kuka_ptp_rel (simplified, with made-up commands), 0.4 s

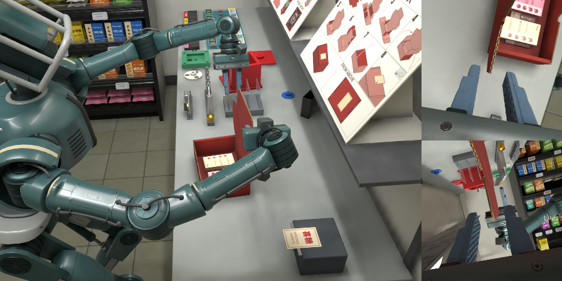R joints 88 32 -68 51 138 -82 112, 602 -119 266, -2 92 -40, -100 -1 4, 30. L joints 96 28 -76 51 108 -96 -61, 600 167 212, -2 -44 -90, -100 -1 3, 29. Torso joints 307. Base. Camera 381 -921 889, 10 78 -62, 99 -15 -4

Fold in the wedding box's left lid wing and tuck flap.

R: PTP_REL {A1 -1.42, A2 -1.33, A3 -2.20, A4 4.45, A5 -0.06, A6 6.17, A7 0.78}
R: GRIP(20.7)
L: PTP_REL {A1 -3.46, A2 -0.56, A3 -0.50, A4 2.35, A5 -1.14, A6 4.01, A7 0.97}
L: GRIP(19.9)
SET_torso({t1 1.4})
